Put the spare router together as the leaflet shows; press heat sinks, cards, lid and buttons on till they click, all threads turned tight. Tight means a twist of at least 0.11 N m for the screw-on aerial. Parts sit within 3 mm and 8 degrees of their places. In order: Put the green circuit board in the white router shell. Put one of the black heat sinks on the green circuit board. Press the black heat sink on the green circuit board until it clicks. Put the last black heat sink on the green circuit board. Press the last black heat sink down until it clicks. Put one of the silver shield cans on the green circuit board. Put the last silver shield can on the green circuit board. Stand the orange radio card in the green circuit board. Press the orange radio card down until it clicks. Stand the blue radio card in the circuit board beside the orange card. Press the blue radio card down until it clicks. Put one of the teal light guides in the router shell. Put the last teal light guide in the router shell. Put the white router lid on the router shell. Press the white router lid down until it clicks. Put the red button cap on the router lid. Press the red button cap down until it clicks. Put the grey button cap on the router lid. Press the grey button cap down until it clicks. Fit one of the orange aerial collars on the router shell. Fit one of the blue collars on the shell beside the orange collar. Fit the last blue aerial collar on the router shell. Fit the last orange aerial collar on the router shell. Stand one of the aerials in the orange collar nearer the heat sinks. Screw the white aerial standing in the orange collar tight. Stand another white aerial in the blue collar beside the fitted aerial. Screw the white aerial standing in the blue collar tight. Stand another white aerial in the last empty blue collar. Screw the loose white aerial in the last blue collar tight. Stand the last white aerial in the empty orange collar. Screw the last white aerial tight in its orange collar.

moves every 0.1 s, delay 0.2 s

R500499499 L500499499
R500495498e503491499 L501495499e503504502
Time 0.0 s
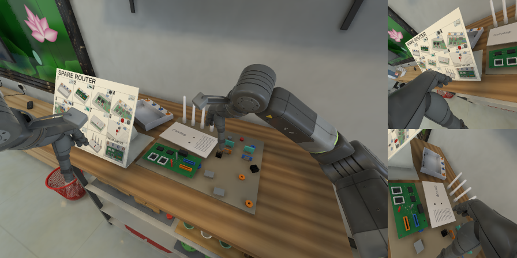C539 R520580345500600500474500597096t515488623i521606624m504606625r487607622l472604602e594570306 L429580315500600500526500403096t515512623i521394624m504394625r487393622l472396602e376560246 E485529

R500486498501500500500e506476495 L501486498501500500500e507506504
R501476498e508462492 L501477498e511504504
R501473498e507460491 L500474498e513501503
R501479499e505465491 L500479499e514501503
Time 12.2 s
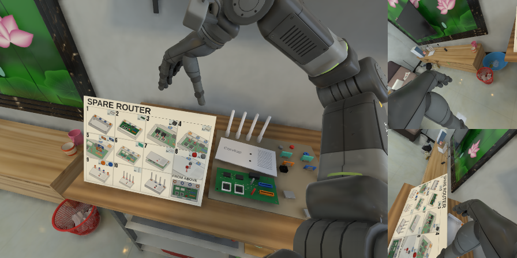C545 R483547333500600500411500546096t515488623i521606624m504606625r487607622l472604602e574534335 L380552213500600500574500432096t515512623i521394624m504394625r487393622l472396602e403547131 E463539

hold
hold
hold
hold
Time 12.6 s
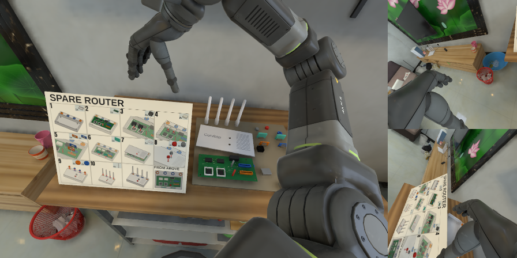C546 R479547333500600500409500543096t515488623i521606624m504606625r487607622l472604602e570534337 L380552209500600500576500435096t515512623i521394624m504394625r487393622l472396602e407546128 E461540

hold
Rm500499500
Ri498500500m500488501r500494501l500499501
Ri496500500m500457488r500467498l502482507
Ri495500500m501442464r502439474l505451500
Rm502457455r502445453l507438474
Ri498500500m502481466r505470452l505457454
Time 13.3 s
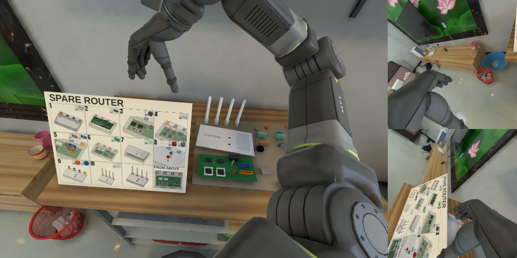C546 R479547333500600500409500543076t515488623i517605624m505553602r486555608l473567608e570534337 L380552209500600500576500435096t515512623i521394624m504394625r487393622l472396602e407546128 E461540

Rr502495472l503486461
Rm500498493r500499491l501500482
Rm500500495r500500495l501500494
R506502505500499500500t500505501i500495501m500500497l501500496
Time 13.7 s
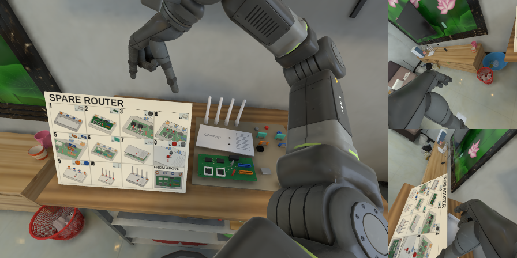C546 R479547333500600500409500543072t515488623i515605624m506544577r490540570l479539563e570534337 L380552209500600500576500435096t515512623i521394624m504394625r487393622l472396602e407546128 E461540

R518505515500496500500t500510502i500490502
R534508525500492500500t500512501i500488501
R550509532500490500500t500513500i500487500
R561507530500489500500t500510500i500489500
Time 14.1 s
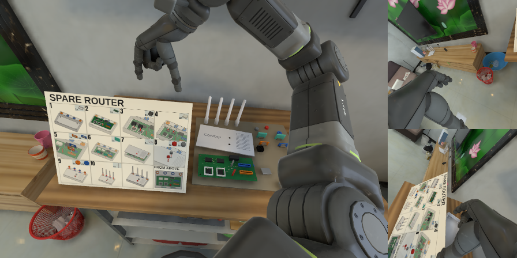C546 R488549339500600500407500536055t515499625i516593626m506544575r490540566l479539559e577538336 L380552209500600500576500435096t515512623i521394624m504394625r487393622l472396602e407546128 E461540

R568504523500489500500t500511500i500488500
R571503513500489500500t500503500i500499500
R571504501500489500500t500513499i500488499m500500498r500500499l500500499
R565515494500490499500t499500500i500498500m500500499l500500501
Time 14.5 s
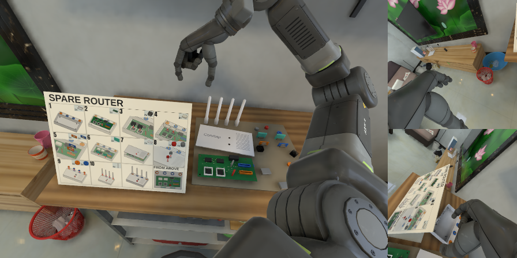C546 R510551347499600500403499524039t515509625i516582626m506544575r490540566l479539559e595547326 L380552209500600500576500435096t515512623i521394624m504394625r487393622l472396602e407546127 E461540

R552535490500493499500t500503500i500496500
R539553489500495499500t501510499i501489499l500500499e538521453
R528563489499496499500t502531493i503470492m500500498r500500498l500500497
R522566489499496500500t500501500i499502500m500500501r500500501l500499500
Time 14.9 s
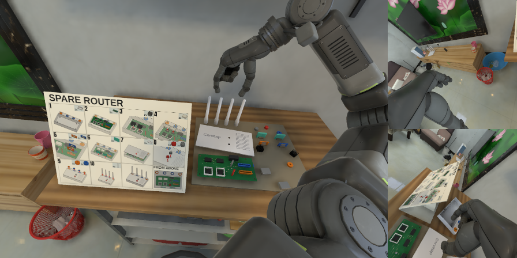C546 R532562344500600501401500514029t515515624i516576625m506544573r490540566l479539560e612554309 L380552209500600500576500435096t515512623i521394624m504394625r487393622l472396602e406546128 E461540

R521568489500496500500l500500501
R521568489500497500500t499484503e516509459
R521568490500497499500e513508463
R519561491500497500500e509506470
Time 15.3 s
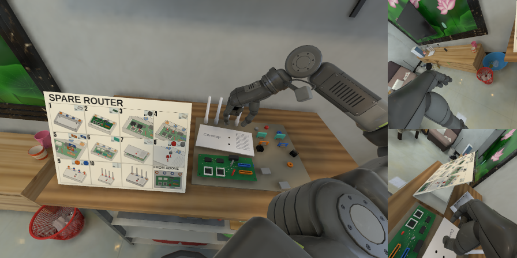C546 R541589340500600500400500508027t515518624i515576625m506544574r491540566l479539559e621559291 L380552209500600500576500435096t515512623i521394624m504394625r487393622l472396602e406546128 E461540

R515548493t500499500
R509531495500498500500
R504514498
hold
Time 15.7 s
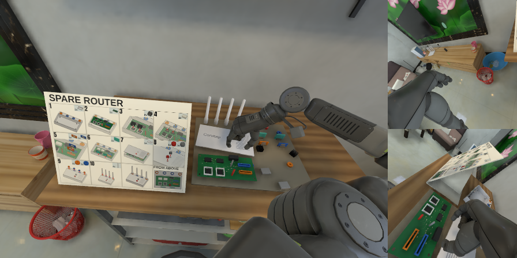C546 R547609336500600500400500505030t515516625i515577625m506544574r491540566l479539559e623560282 L380552209500600500576500435096t515512623i521394624m504394625r487393622l472396602e406546128 E461540

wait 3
R499500501
R498500501
hold
hold
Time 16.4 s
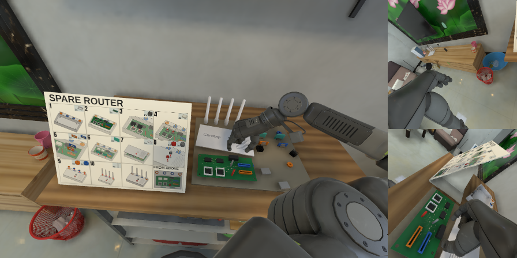C546 R547610336500600500400500505030t515516625i515577625m506544574r491540566l479539559e623560282 L380552209500600500576500435096t515512623i521394624m504394625r487393622l472396602e406546128 E461540

hold
R498511501
R497523502
R497529502
R497526502501500500500
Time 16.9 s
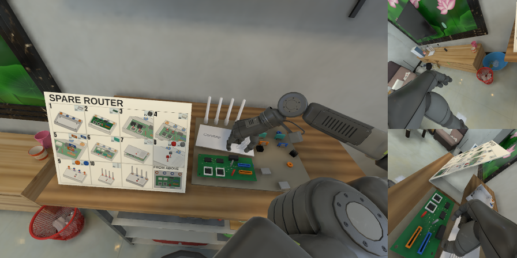C546 R547614337500600500400500505030t515516625i515577625m506544574r491540566l479539559e623560283 L380552209500600500576500435096t515512623i521394624m504394625r487393622l472396602e406546128 E461540

R498519501e499502502
R499512501e499504501
R499505501
hold
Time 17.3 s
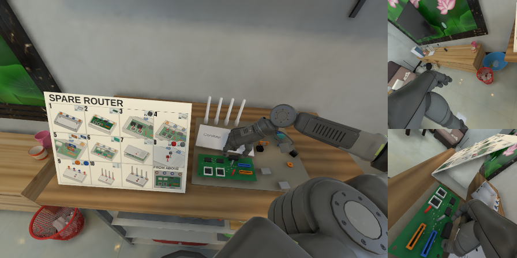C546 R546622337500600500400500505030t515516625i515577625m506544574r491540566l479539559e623560284 L380552209500600500576500435096t515512623i521394624m504394625r487393622l472396602e406546128 E461540

hold
Rt500503500i500497500
Rt500506500i500495500
hold
R500500500t500505500i500495500
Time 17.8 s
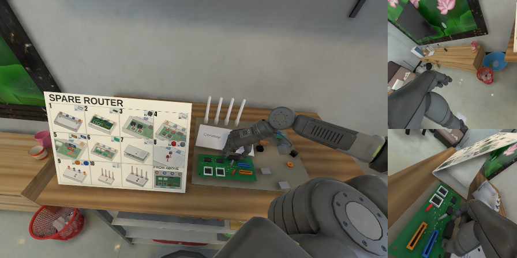C546 R546623337500600501400500505026t515518625i515575625m506544574r491540566l479539559e623560285 L380552209500600500576500435096t515512623i521394624m504394625r487393622l472396602e406546128 E461540

Rt500505500i500495500
Ri500495500
Rt501505499i501495499r500500499
Rt502519495i503481495m500500497r500500497l500500498
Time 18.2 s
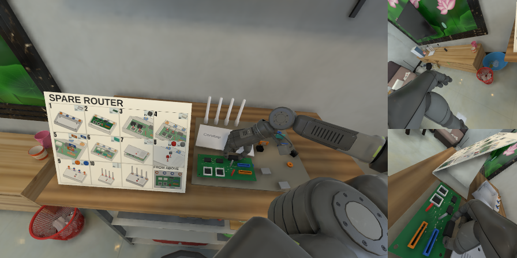C546 R546623337500600501400500505019t515523625i515571626m506544574r491540566l479539559e623560284 L380552209500600500576500435096t515512623i521394624m504394625r487393622l472396602e406546128 E461540

Rt503532489i505469489
Rt503535486i505466486m500500497r500500497l501500497
Rt503536486i503465485m500500497r500500497
Rt505535486m500500497l501501498
Rt507535486m500500497r500500497l500500498
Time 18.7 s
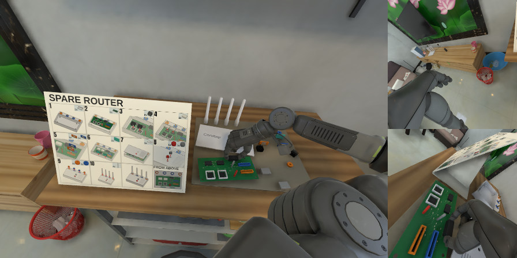C546 R546623337500600501400500505016t513525624i517569625m506544570r491540562l479539556e623560284 L380552209500600500576500435096t515512623i521394624m504394625r487393622l472396602e406546128 E461540

Rm500500497l500500498
Rt507535486m500500497r499500497l500500498
hold
R499497501m500500497r500501498l500501498
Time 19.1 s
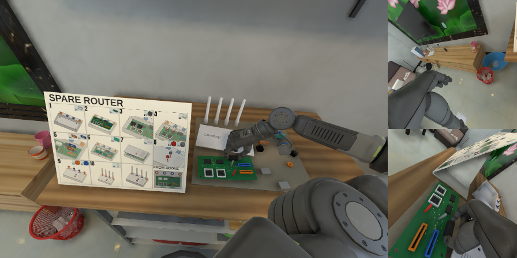C546 R546623337500600501400500505016t514525624i516569625m506544567r491540559l479540554e623560284 L380552209500600500576500435096t515512623i521394624m504394625r487393622l472396602e406546128 E461540

R499492501
R498485507
R496478517500501500500m500501499r499501499l500501499
R493479533
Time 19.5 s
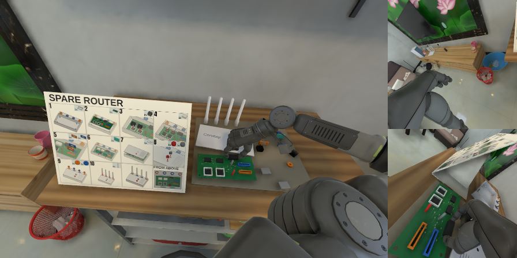C546 R546620338500600501400500505016t515525624i516569625m506544564r491541558l479541552e623560285 L380552209500600500576500435096t515512623i521394624m504394625r487393622l472396602e406546128 E461540

R490487549500502500500
R484495558499503500500r500501499
R478498559500504500500
R468499551500506500500
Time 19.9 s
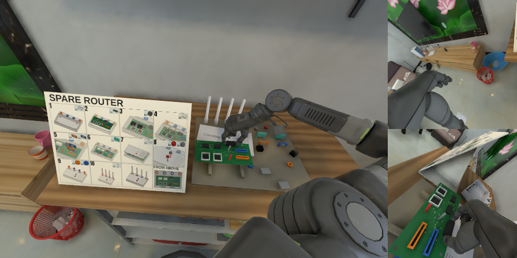C546 R542615354500600500400500507017t515525624i516569625m506545563r490541557l478541551e617558299 L380552209500600500576500435096t515512623i521394624m504394625r487393622l472396602e406546128 E461540

R456498539500508500500
R446498529500509500500
R442498524501510500500
R441498523501510500500
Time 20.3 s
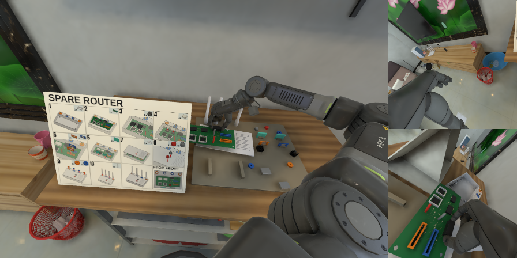C546 R527614370500600499401500517017t515525624i516569625m506545563r490542556l478541551e605555316 L380551209500600500576500435096t515512623i521394624m504394625r487393622l472396602e406546128 E461540

R440498523501511500500e459490536
R441498524500511500500
R442497525501510500500
R442498525501510500500
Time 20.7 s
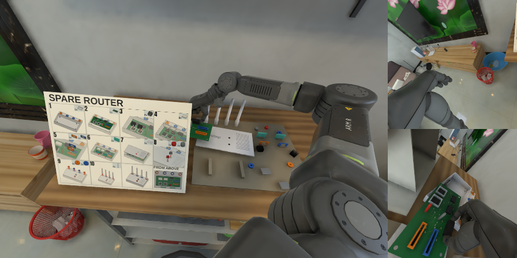C546 R501614381500600499405501532017t516525624i516569625m506545563r490542556l478541551e589551330 L380552209500600500576500435096t515512623i521394624m504394625r487393622l472396602e407546127 E461540

R443498526501510501500
R452502523500509501500e451495519
R467508517500506501500
R483510509
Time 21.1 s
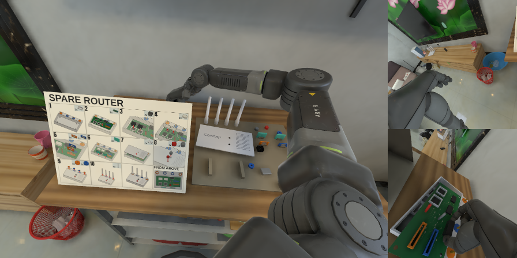C546 R483614389500600499409500542017t516525624i516569625m506545563r490542556l478541551e569549340 L380552209500600500576500435096t515512623i521394624m504394625r487393622l472396602e407546127 E461540

R495507503501501500500
hold
hold
hold
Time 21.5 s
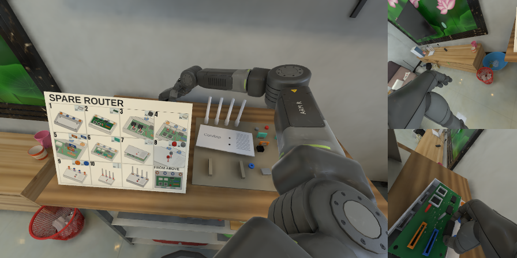C546 R478617391500600500410500544017t516525624i516569625m506545563r490542556l478541551e564550341 L380552209500600500576500435096t515512623i521394624m504394625r487393622l472396602e407546127 E461540

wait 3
R502499499
hold
hold
Rt506535486r500501499
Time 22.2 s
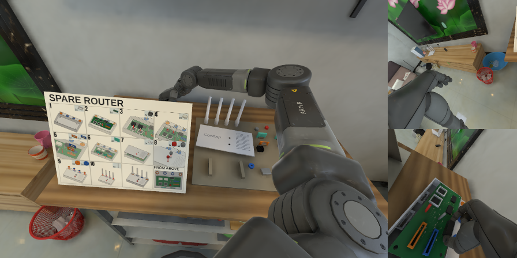C546 R478617391500600500410500545017t516525624i516569625m506545563r490542556l478541551e565550341 L380552209500600500576500435096t515512623i521394624m504394625r487393622l472396602e407546127 E461540

hold
R500499500
R501501500498500502500
R501504501497499503500
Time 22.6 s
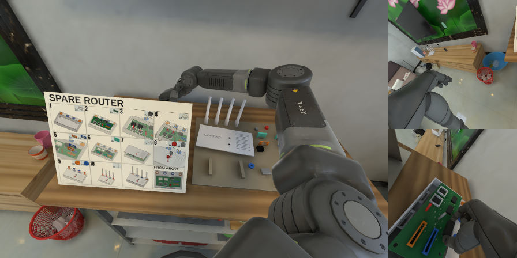C546 R478617391500600500410500545017t518525624i516569625m506545563r490543556l478541551e565550341 L380552209500600500576500435096t515512623i521394624m504394625r487393622l472396602e407546127 E461540

R502509501497499503500
R501512500
R500512499
R500509500t502536486
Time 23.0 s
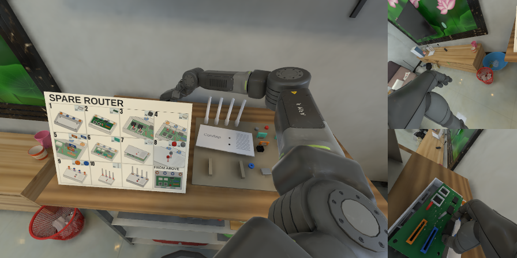C546 R479620391497600497410499544017t519525624i516569625m506545563r490543556l478541551e565553341 L380552209500600500576500435096t515512623i521394624m504394625r487393622l472396602e407546127 E461540

hold
R501505500
hold
hold
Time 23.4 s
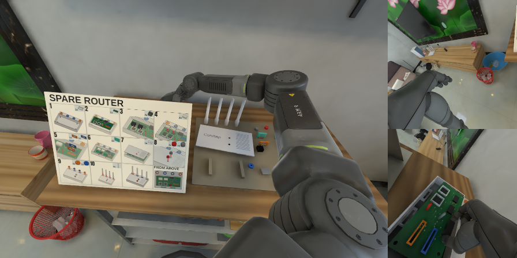C546 R479623391497600497410498544017t518524625i516569625m506545563r490543556l478541551e564554342 L380552209500600500576500435096t515512623i521394624m504394625r487393622l472396602e407546128 E461540

hold
R501499500498500499500
R501500502495499499500
R500502502494498499500
